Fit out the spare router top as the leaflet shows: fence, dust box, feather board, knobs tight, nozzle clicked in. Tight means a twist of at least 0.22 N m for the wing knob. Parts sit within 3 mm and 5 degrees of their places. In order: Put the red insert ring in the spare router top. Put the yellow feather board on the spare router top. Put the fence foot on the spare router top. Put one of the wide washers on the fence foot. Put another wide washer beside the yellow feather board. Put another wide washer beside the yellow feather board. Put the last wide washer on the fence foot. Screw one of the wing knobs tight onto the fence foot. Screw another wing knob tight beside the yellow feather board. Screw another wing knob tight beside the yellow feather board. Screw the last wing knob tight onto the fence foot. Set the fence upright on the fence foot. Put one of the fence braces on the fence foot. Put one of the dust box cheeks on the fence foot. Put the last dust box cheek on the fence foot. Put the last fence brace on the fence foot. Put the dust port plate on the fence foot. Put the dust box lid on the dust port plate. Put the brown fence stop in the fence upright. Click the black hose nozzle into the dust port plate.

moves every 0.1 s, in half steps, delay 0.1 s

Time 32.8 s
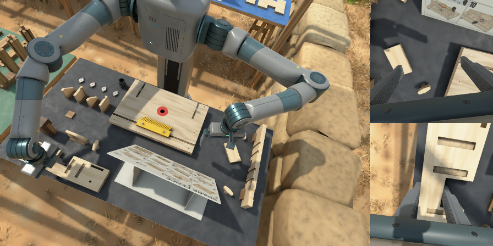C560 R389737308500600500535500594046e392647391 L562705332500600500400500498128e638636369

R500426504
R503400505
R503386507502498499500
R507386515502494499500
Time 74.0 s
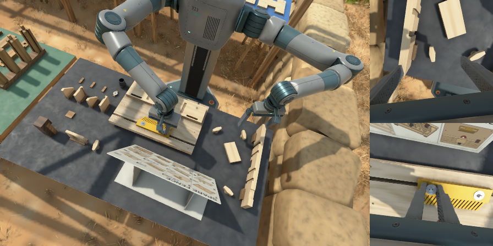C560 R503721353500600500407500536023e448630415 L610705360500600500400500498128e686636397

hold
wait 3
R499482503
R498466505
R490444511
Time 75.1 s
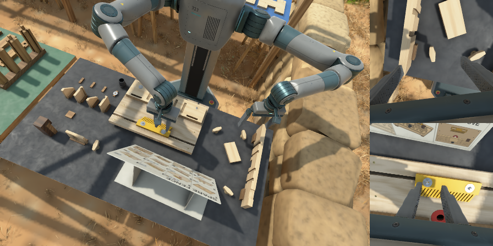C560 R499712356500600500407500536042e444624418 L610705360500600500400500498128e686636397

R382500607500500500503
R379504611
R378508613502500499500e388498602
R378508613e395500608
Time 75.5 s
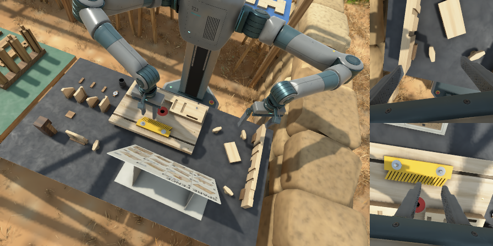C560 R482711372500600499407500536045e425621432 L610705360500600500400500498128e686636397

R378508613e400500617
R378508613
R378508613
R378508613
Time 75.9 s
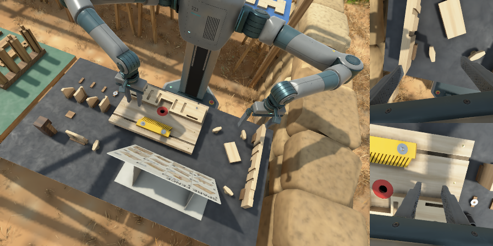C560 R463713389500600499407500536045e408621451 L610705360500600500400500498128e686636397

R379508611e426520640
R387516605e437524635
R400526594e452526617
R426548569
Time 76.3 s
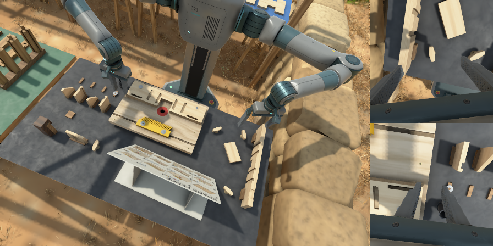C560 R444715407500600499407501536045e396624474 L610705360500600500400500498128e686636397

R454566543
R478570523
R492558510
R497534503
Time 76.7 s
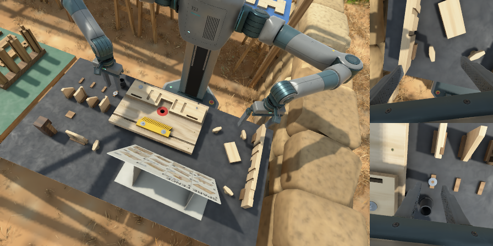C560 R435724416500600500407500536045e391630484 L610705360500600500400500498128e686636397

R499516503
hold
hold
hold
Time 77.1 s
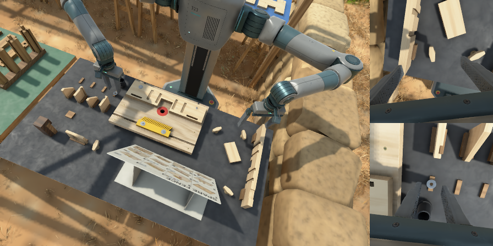C560 R434728416500600500407500536045e391632484 L610705360500600500400500498128e686636397

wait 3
R503500503
hold
hold
R501498502
hold
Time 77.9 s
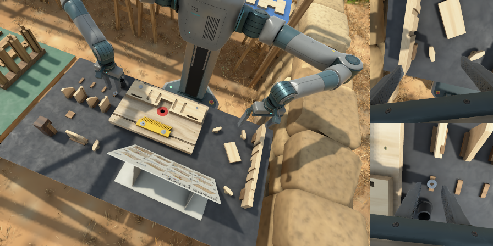C560 R435728416500600500407500536045e391632484 L610705360500600500400500498128e686636397

hold
R498518501
R497534499
R498540501
R498534501
R499524503
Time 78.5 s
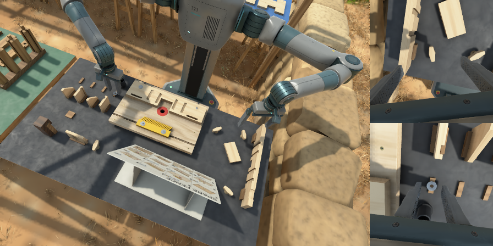C560 R434732416500600500407500536045e391634483 L610705360500600500400500498128e686636397

R499518503e501504493
hold
hold
hold
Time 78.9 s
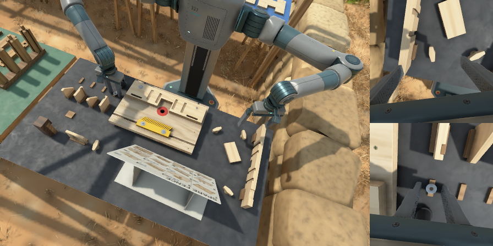C560 R434736416500600500407500536045e391635482 L610705360500600500400500498128e686636397

hold
R501498502500500500460
R501498502500500500460
R501498502500500500476
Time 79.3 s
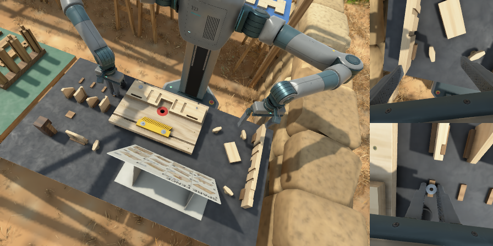C560 R434736416500600500407500536023e391635482 L610705360500600500400500498128e686636397

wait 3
R501490502
R501478502
R501454502
R501432502
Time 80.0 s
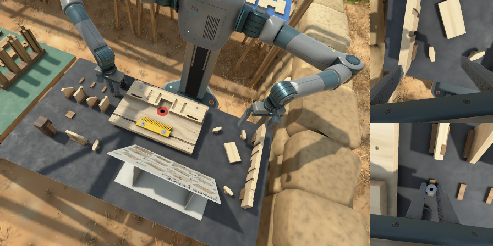C560 R434734416500600500407500536023e391634482 L610705360500600500400500498128e686636397

R504410500
R515400500e506454504
R541408492e513452481
R571424487e521452455
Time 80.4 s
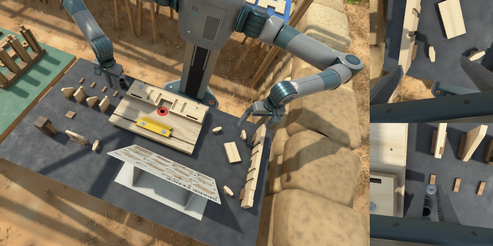C560 R435721416500600500407500536023e391630485 L610705360500600500400501498128e686636397

R606448477e535458418
R636468470e548464390
R656480466e561468370
R665486466e578474358
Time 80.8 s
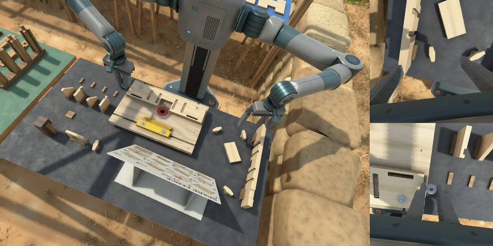C560 R452713411500600500407499536023e396622474 L610705360501600500400501498128e686636397

R667488465e589476358
R668490467e599476362
R669490466
R669488464
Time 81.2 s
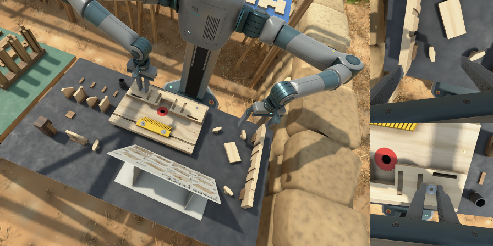C560 R478711405499600501407499536023e409617452 L610705360501600500400501498128e686636397

R669488464
R667488465e632490389
R667490465e640490398
R668490467
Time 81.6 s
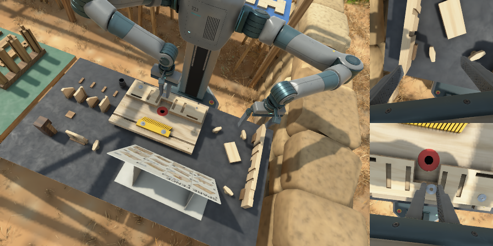C560 R505709398499600501407499536023e428615431 L610705360500600500400500498128e686636397

R669488466
R665490466
R647498470e633512441
R623508474e613516454
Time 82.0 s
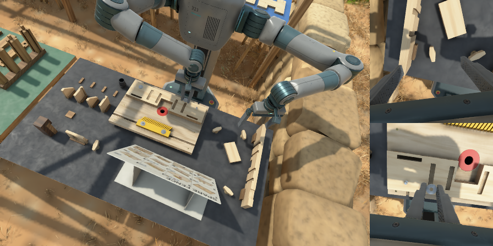C560 R531708392499600501407499536023e451614417 L610705360500600500400500498128e686636397

R581510485e577512471
hold
hold
hold
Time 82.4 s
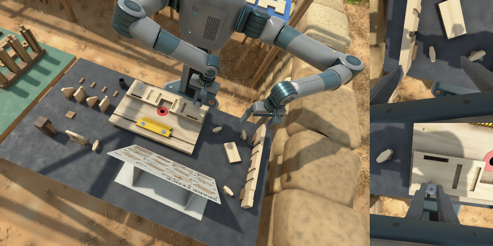C560 R544709389500600501407500536023e466616411 L610705360500600500400500498128e686636397

hold
hold
R501512502
R499524503
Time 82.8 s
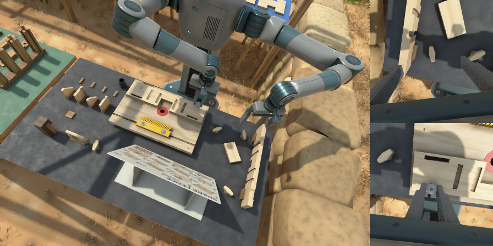C560 R545709389500600500407500536023e466616411 L610705360500600500400500498128e686636397

R499534503
R499536503
R499532503498500501500
R498526505
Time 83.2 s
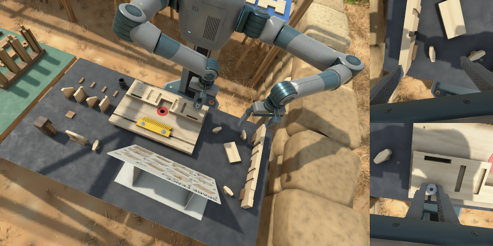C560 R545715389500600500407500536023e467619410 L610705360500600500400500498128e686636397

R499522503
R499518503
R499512503
hold
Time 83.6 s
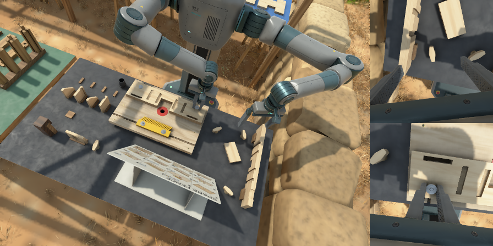C560 R545718389500600500407500536023e467621409 L610705360500600500400500498128e686636397

hold
hold
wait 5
R497500503500500500519
hold
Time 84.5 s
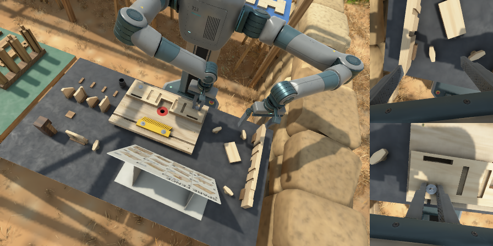C560 R545719389500600500407500536023e467622409 L610705360500600500400500498128e686636397

hold
hold
R499498503
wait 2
R499480503 L499480503500500500460
R495460503500502500500 L499474503500500500460
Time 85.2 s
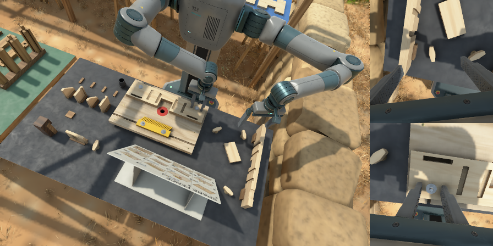C560 R544719389500600500407500536042e467622409 L610705360500600500400500498128e686636397

R478438504500512500500 L498512501500500500460
R452428505500530500500 L497568499500500500460
R409436504500558500500e420448541 L496608500500500500460
R370450505500584500500e392450556 L496618500498500501488
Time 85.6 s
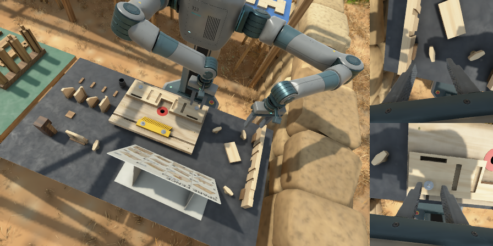C560 R542712389500600500409500541042e464617411 L610707360500600500400500498052e686636396

R341464505500602500500e372456570 L496586502
R328470509500610500500e365466580
R325472508500612500500e368472587 L499516503
R323474509500614500500e376474594
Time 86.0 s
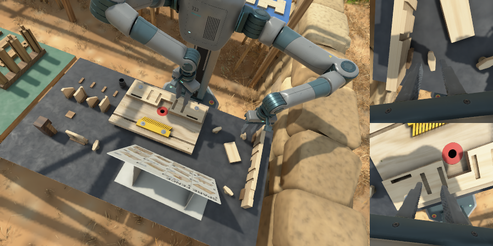C560 R520705390500600500440500580042e445609422 L610722359500600500400500498040e685641395

R325474508500614500500e385476599
R323476509500614500500e393480602
R323476507501614502500e402486602
R323476507501614502500e411490603
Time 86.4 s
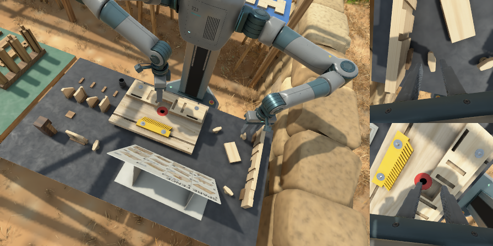C560 R492701391501600500498500600042e426605438 L610723359500600500400500498040e686641396

R323476507501614502500e421494600
R323474509501614502500e429496599
R323474507501614502500e436500595
R323474509501614502500
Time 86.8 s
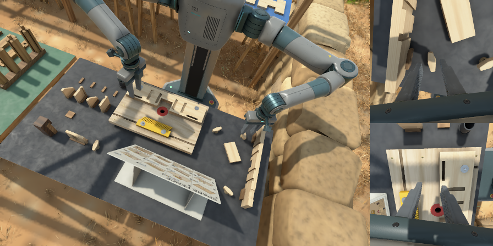C560 R464697392500600500558500582042e412604455 L610723359500600500400500498040e686641396

R323474507501614502500e445526581
R325476508501612502500
R336478507499606503500
R353480506499594503500e467534548
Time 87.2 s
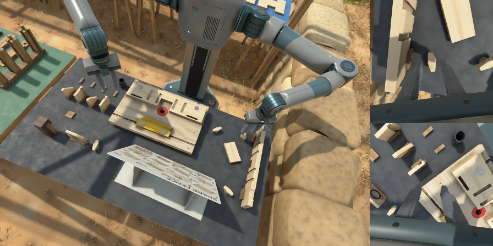C560 R436693393501600500595499532042e403606469 L610723359500600500400500498040e686641396

R386484506499574503500e477530531
R421488505501552502500e485524516
R455492503
hold
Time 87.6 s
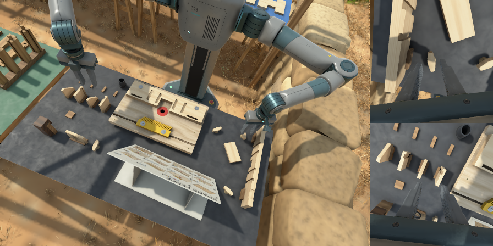C560 R415691394501600500599499487042e398611477 L610723359500600500400500498040e686642396

hold
hold
hold
hold
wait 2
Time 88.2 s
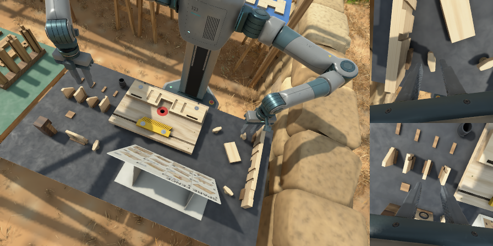C560 R413690394500600501598500482042e398611477 L610723359500600500400500498040e686641396

hold
L500508504
L501518506
L500526509500502500500
L500530509
L501540506
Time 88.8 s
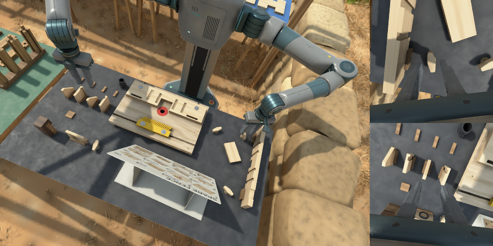C560 R413690394500600501598500482042e398611477 L610725360500600500400500498040e685642395

L500546504
L501540502
L501530502
hold
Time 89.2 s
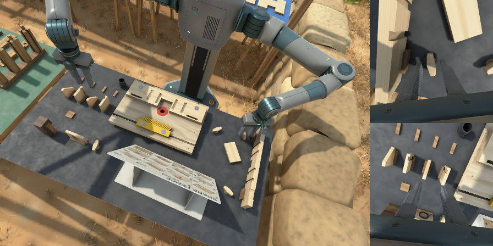C560 R413690394500600501598500482042e398611477 L610732360500600500400500499040e685644395

hold
hold
R501498502
L498498501500500500460
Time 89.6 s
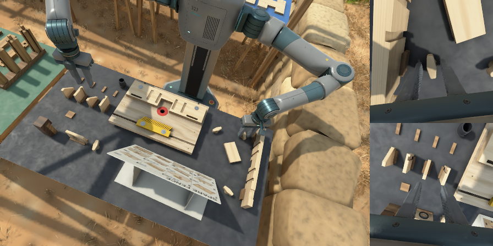C560 R413690394500600501598500482042e398611477 L610734360500600500400500499040e685645395

hold
hold
hold
L501498502
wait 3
L499476503e498488496
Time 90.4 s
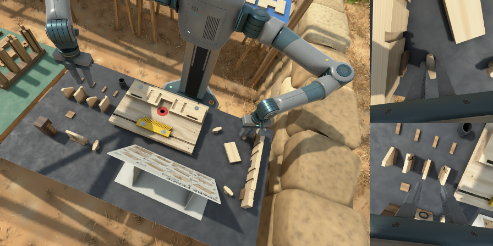C560 R413690394500600501598500482042e398611477 L610734360500600500400500499019e685645395

L492454506500506500500e497480497
L460438518500526500500e479474479
L422434536500550500500e452474454
L387438550500572500500e429472431
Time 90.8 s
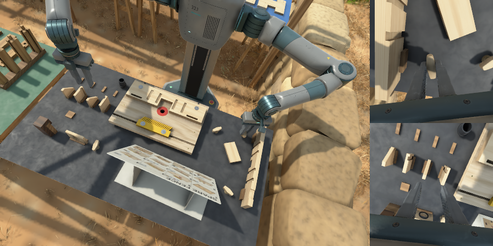C560 R413690394500600501598500482042e398611477 L607728362500600500400500506019e684643394

L365444560500584500500e407470417
L354448565502592499500e383468409
L350450567502596499500e370464408
L351448569503596501500
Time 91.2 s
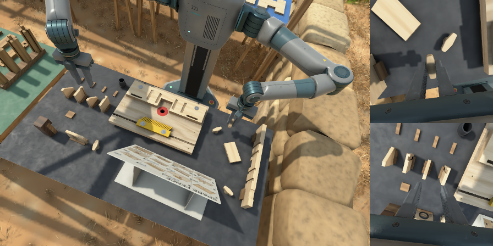C560 R413691394500600501598500482042e398611477 L586719371500600500413500550019e671638383

L351448569501596502500
L351450569501596502500
L353452568501594502500e338462440
L367466561501584502500
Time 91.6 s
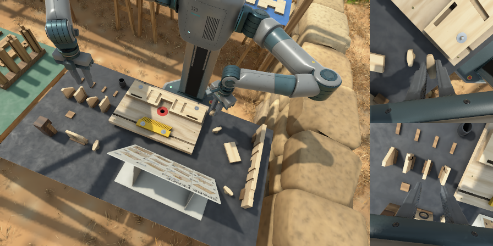C560 R413690394500600501598500482042e398611477 L562711381500600500451500587019e648632370

L389480551501570502500
L428492535501548502500
L463498519
hold
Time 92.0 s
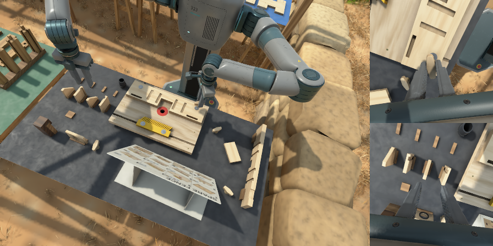C560 R412691394500600501598500482042e398611477 L545708389501600500485500599019e626628364

hold
hold
hold
hold
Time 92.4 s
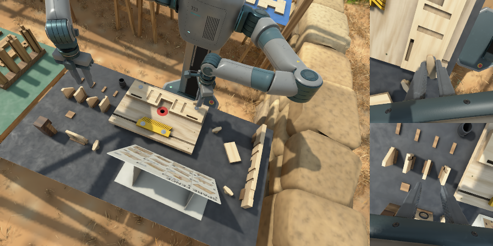C560 R413690394500600501598500482042e398611477 L544708389500600500488500599019e624629363

hold
hold
L504498500
hold
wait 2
